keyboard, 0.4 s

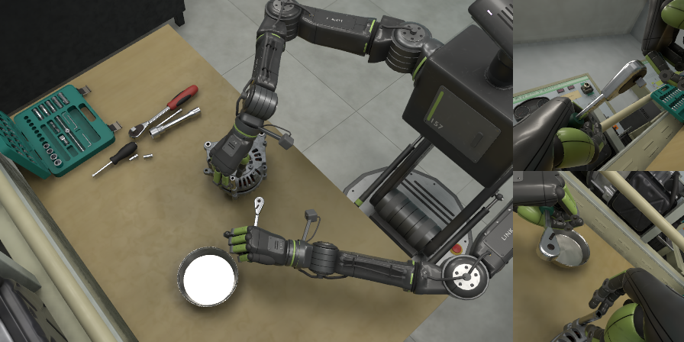R -65 1070 556, -1 100 -2, -71 -2 -70, 19, tips 14 30 124, 24 64 125, 6 64 125, -10 40 66, -22 39 60. L -77 1063 388, -89 46 8, 45 89 -7, 0, tips 24 -67 106, 21 -45 62, 6 -40 64, -10 -39 62, -18 -34 50. Camera 1968, -1 88 47, 100 1 0

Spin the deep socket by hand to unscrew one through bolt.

R> f1 s1 k1 e45 l1 x1
